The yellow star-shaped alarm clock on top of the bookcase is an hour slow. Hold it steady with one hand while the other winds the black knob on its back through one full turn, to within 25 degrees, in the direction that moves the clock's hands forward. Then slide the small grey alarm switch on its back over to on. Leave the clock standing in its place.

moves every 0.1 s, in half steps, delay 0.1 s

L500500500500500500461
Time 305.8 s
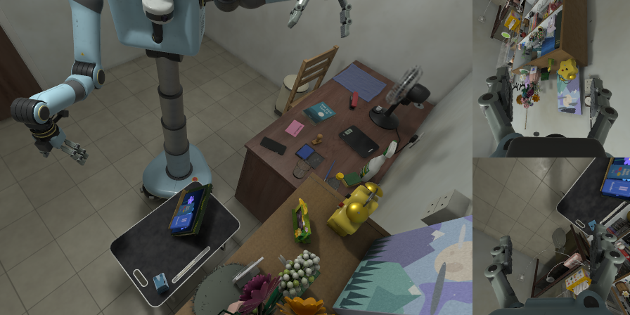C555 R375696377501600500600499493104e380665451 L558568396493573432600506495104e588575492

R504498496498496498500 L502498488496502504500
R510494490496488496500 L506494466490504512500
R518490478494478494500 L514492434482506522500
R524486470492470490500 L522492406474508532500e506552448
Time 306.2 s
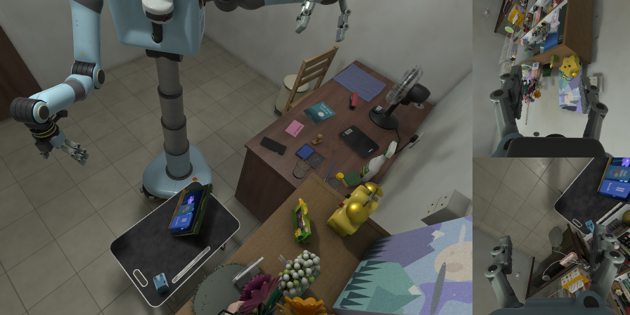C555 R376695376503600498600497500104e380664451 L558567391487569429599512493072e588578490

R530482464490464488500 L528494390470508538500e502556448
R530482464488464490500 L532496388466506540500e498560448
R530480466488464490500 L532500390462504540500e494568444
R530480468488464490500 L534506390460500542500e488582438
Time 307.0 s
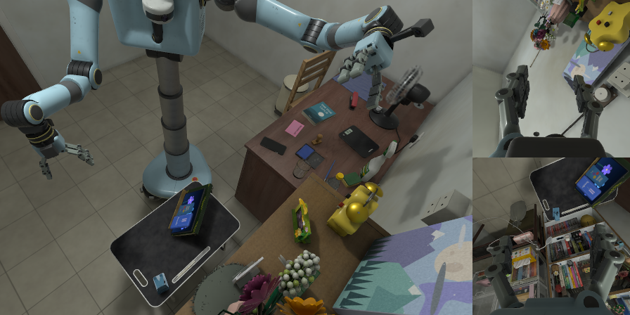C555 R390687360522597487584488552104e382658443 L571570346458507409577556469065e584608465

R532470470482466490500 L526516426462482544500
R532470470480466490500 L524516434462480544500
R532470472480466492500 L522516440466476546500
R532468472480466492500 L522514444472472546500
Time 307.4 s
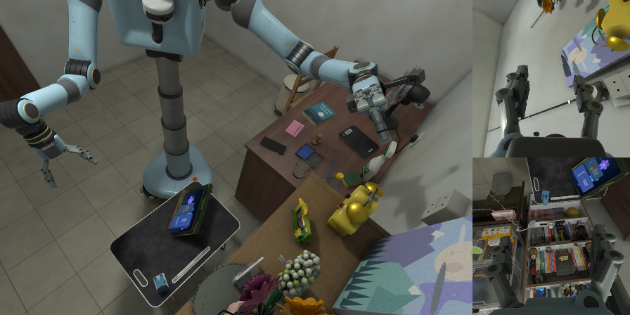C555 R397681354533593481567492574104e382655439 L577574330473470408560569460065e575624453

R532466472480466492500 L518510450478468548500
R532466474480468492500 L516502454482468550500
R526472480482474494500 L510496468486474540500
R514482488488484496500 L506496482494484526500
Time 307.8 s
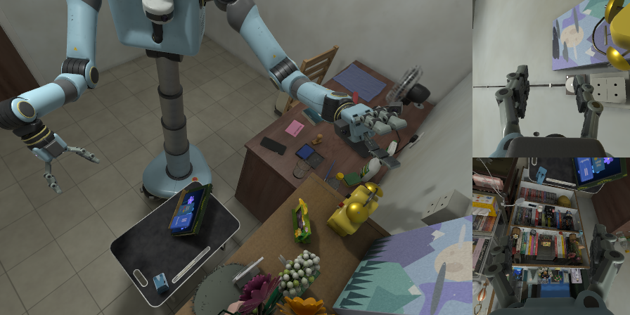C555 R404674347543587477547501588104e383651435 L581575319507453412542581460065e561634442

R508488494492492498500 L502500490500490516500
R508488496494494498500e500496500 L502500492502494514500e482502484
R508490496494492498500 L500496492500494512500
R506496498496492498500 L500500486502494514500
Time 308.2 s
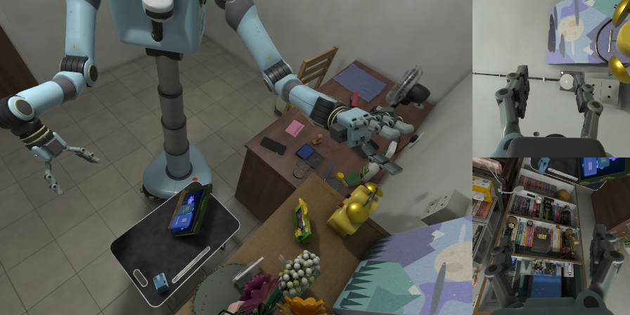C555 R406671346546585475540506591104e383648434 L582576317519453414535585462065e555635437

R506486492494494498500 L500490488500492512500
R506492496494494498500 L500496494500492512500
R512488494492490498500 L502496492502492516500
R520476488486482496500 L502492478508488532500
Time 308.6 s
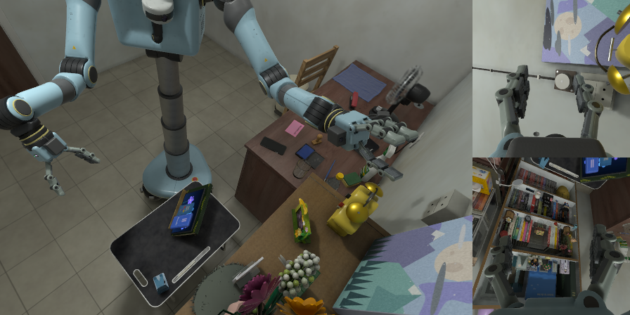C555 R407669344548583474535509593104e383649434 L582575314528456415528589464065e551636433

R528464480480474494500 L500492466518484546500
R530458476476470494500 L492492464526488550500
R532456476472470494500 L484492470532494548500
R534454480472472494500 L482492482538500546500
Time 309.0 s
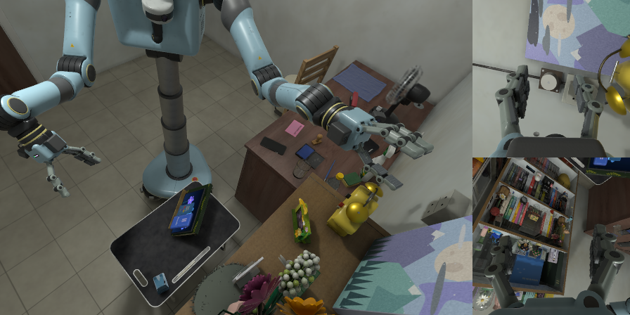C555 R414661339558576471514526596104e384644430 L581574306547486413496598482065e541626421

R534454482472472494500 L482494492540504546500
R532452482470472494500 L480496502542508544500
R530452480470474496500 L476502512544512540500
R530450482470476496500 L474514524544516538500
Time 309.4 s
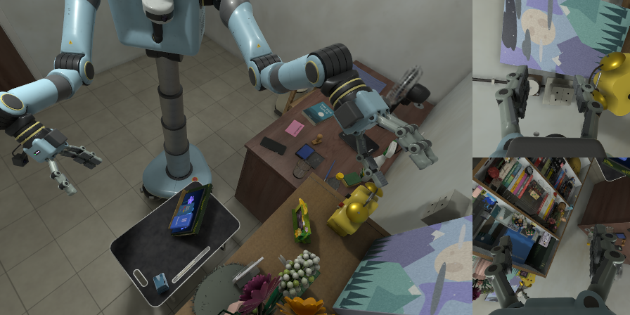C555 R421652335566568468498543590104e385640428 L577573305542523412468594509065e538614415

R530450484470476494500 L474528532544516536500
R528452486470478494500 L478536536542514532500
R522458488474482496500 L478538534538514526500
R516468492482488498500 L482530528528512520500
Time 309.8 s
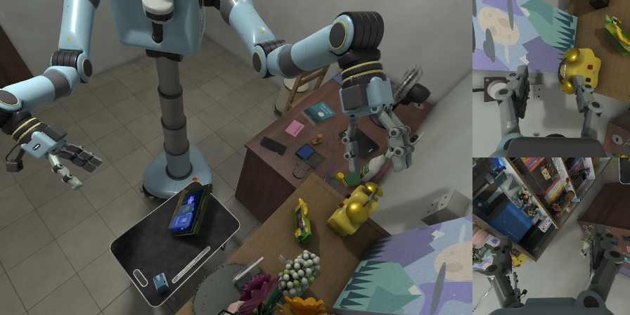C555 R427642331574558466486562577104e386636425 L572579312523557421450576541065e538601413

R510480496488492498500 L488520522518508514500
R506488500 L496508512510504506500
hold
L498498502
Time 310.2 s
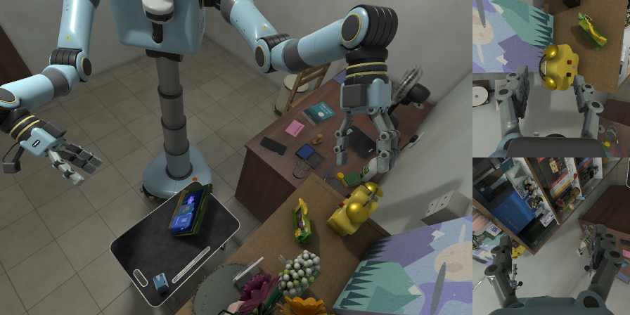C555 R429638330576555466482568571104e386634424 L570583315513568428446566552065e539596413

R498500500
hold
hold
hold
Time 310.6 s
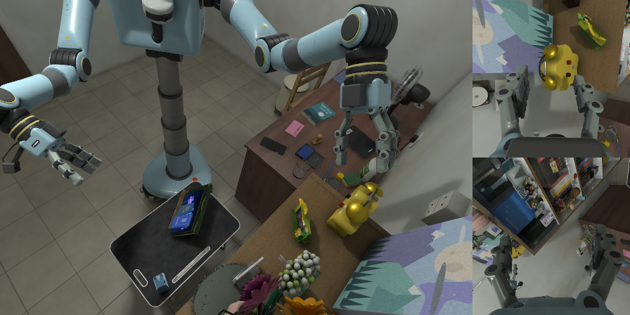C555 R429638330576555466483568571104e386634424 L570583315514568428446566552065e539596413

hold
R500498504 L500498502
hold
hold
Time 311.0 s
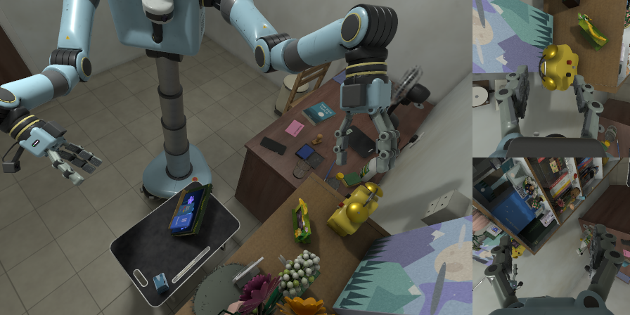C555 R429638330576555466483568571104e386634424 L570583315514568428446566552065e539596413

hold
L502504494500500502500
L502512486
L504522478500500504500
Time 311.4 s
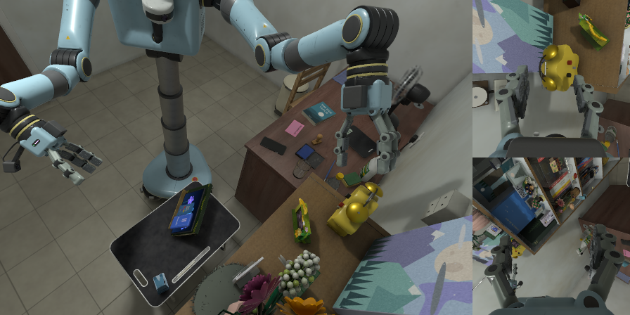C555 R429638330576555466483568571104e386634424 L570584314513568428446566552065e539595413

L506528472502500504500
L506528470502500504500
L504524472
L502520478
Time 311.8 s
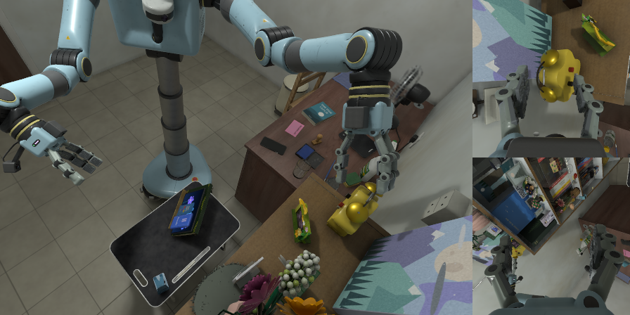C555 R429638330576555466483568571104e386634424 L571590308511570429444563554065e538591412

L500512486500500500486
L492506502494498494500
L482502518488498488500
L474504526484500484500
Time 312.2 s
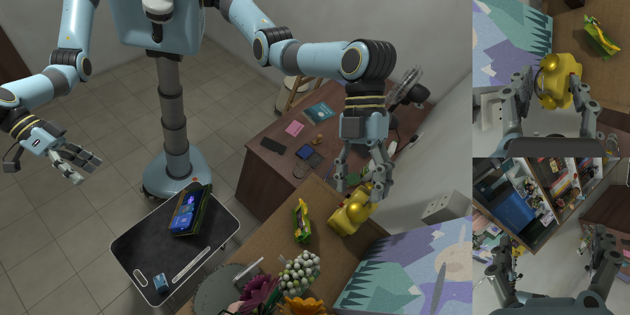C555 R429638330576555466483568571104e386634424 L570593306513567427446566551052e537591412

L472506528484500484500
L472510530484500482500
L476512526486500486500
L492512508500500500500
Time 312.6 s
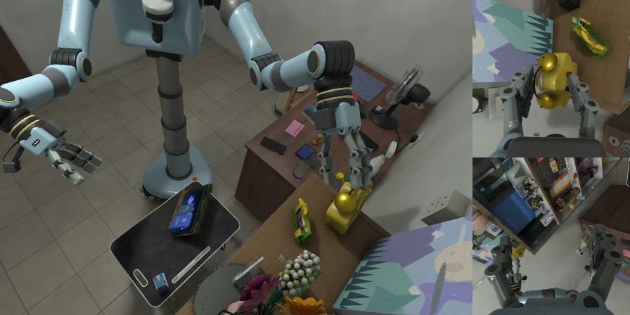C555 R429638330576555466483568571104e386634424 L564594312522555420455579542051e538613415

L508512492514502514500
L510506490520502520500
R500500500 L506502494520500522500
L504498498520500522500
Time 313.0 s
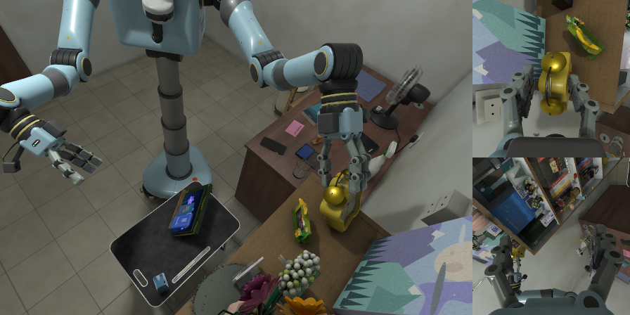C555 R429638330576555466483568571104e386634424 L565596311515565425448569549051e538610414

L504500500520500520500
L502502502520500520500
L498504502520500520500
L498500504512500512500
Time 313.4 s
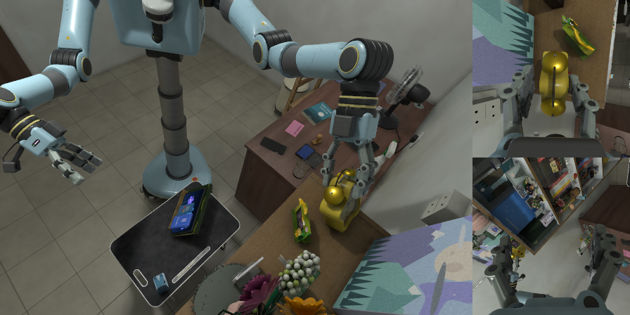C555 R429638330576555466483568571104e386634424 L566597310503577436438552559051e537593412

L498498504
hold
L502500500500500500460
L500500500500500500460
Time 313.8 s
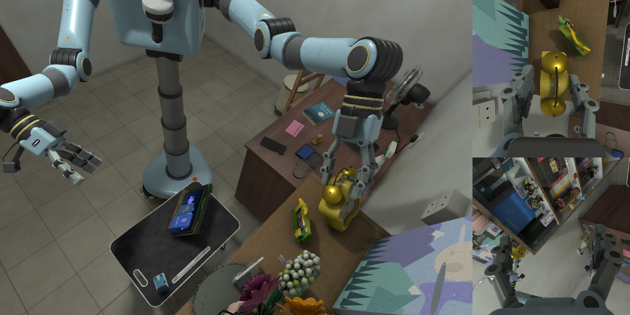C555 R429638330576555466483568571104e386634424 L566597310501579439436547561049e537585412

L500498502500500500460
L500498502500500500490
L498496504500500500490
L496484506500500500490
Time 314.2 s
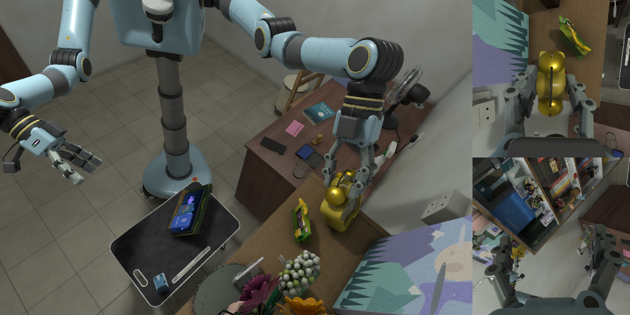C555 R429638330576555466483568571104e386634424 L566597310501579439436547561042e537584412

L492472510
L484462518
L480462522
L486474516
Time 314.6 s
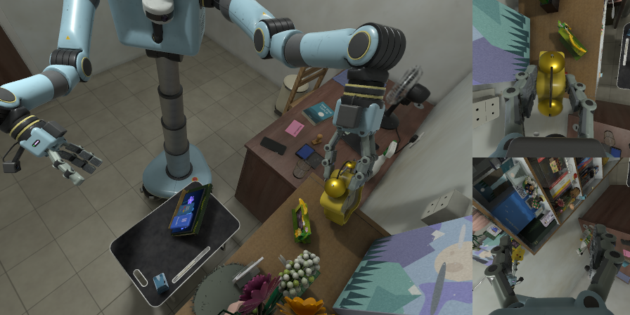C555 R429638330576555466483568571104e386634424 L564592313501579439436547561042e536585412

hold
hold
hold
R502492500494498498460 L500476510498496500500
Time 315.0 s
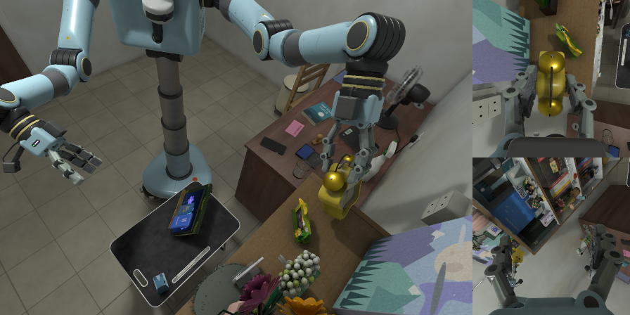C555 R429638330576555466483568571104e386634424 L563590314500579439436547561042e536586412

R504482496490494498460 L496454520500492502500
R508470494484492498460 L474434524500488508500
R512462492480490498460 L446426522502488512500
R512462492478490496460 L416444514506492514500
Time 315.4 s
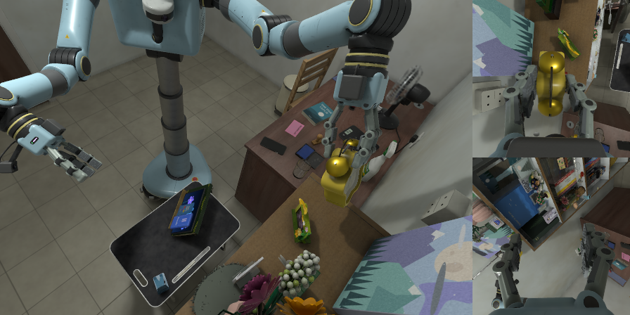C555 R430633329578551464480574564077e386633423 L559580318501579439430544556042e535583412

R512460490476490496460 L396468506510496516500
R512460490476490496470 L386488502510496516500
R514460492478490496500 L384494500510496516500
R514460494478490496500 L386502500512496516500
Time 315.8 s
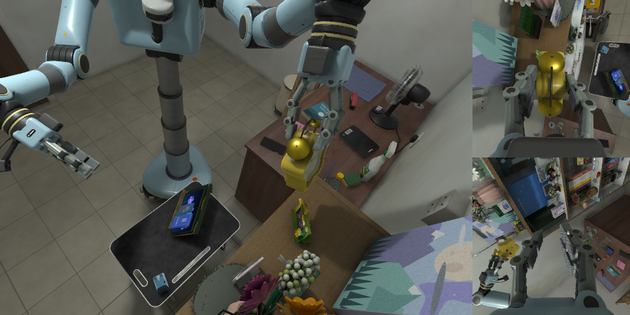C555 R433624326583542462478586547026e387629421 L534574319493583445423530556042e523578409

R514458494476490498500 L386504502512496516500
R514458496476492498500 L388508500508494516500
R514458496478492496500 L388512496508492518500
R516458496476490496500 L390518490506488518500
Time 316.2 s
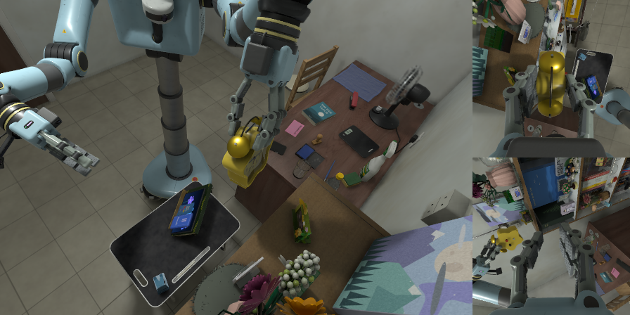C555 R436616325586535462477592532026e387626420 L513575318486586451418518554042e514577407

R514460496476490496500 L392520488504488518500
R514460498476492496500 L392524490504488518500
R514458500476492498500 L392522490504488518500
R516458500478492498500 L392524492504488518500
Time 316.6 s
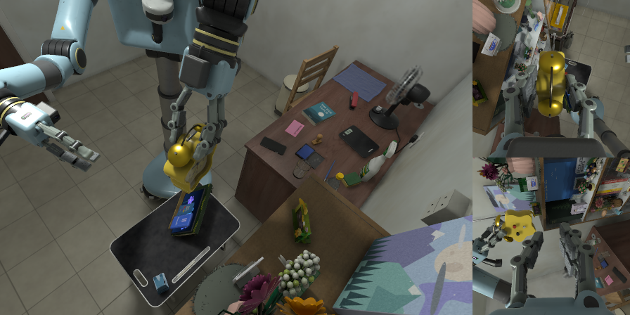C555 R440608324589525462478597513026e388623419 L489581315479586453412505547042e503579406

R516458500478492496500 L392524494502488518500
R514462502478494496500 L400522496502488518500
R512466502480494498500 L414520498502490516500
R510472502486496498500 L436514500502494512500
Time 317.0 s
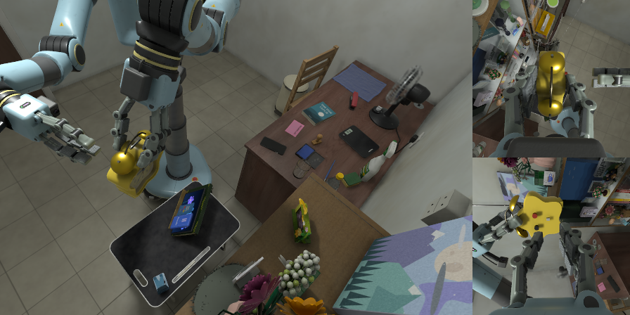C555 R443600323591518464480598496026e389619418 L467586314473584453408492538042e492582407

R508482502490498498500 L458508502502496508500
R504492504 L480502502500498506500
hold
L502498502500500500500
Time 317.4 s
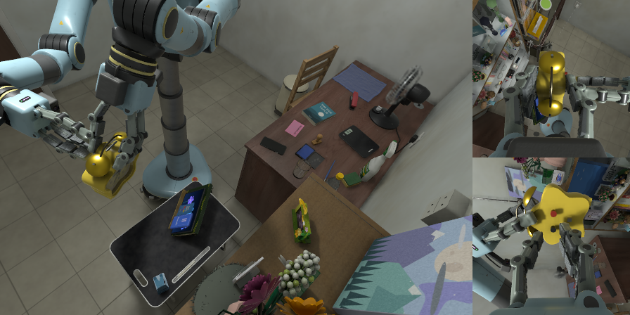C555 R444596323592515464481598489026e389618417 L458588313469582452408486536042e488583407

hold
hold
R508504500500500500490
R518510496
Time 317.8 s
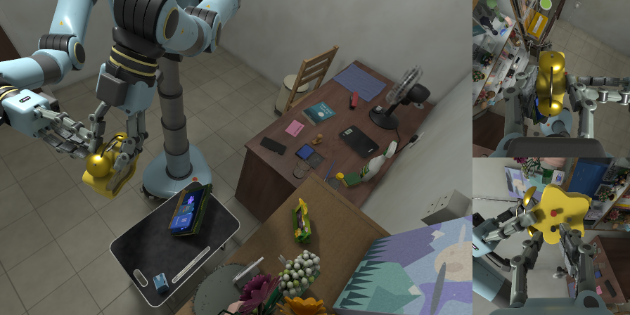C555 R444596323592515464481598490025e389618417 L459588313470583453408486536042e488583407

R524508494
R522504494
R518502496
R514500498
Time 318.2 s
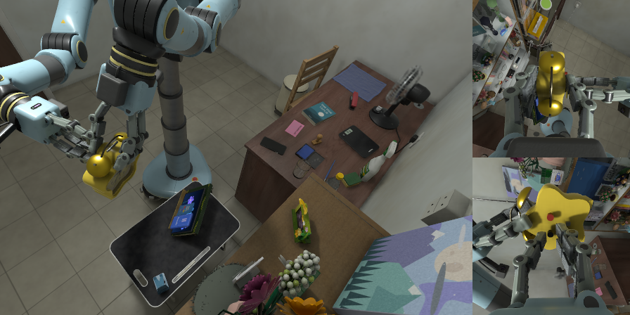C555 R449599321592515464481598490016e392615417 L459588313470583453408486536042e488583407

R508498500
R504498500
hold
hold
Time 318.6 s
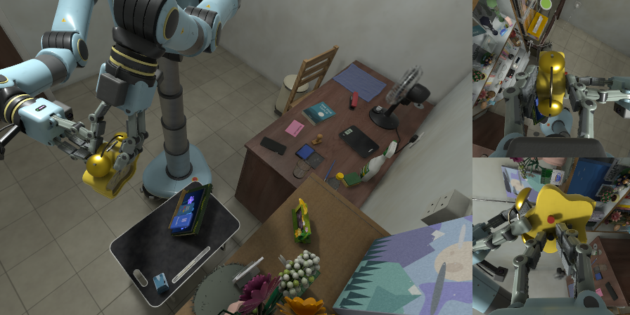C555 R450598321592515464481598490015e392615417 L459588313470583453408486536042e488583407

R500500502500500500484
hold
hold
R498500502
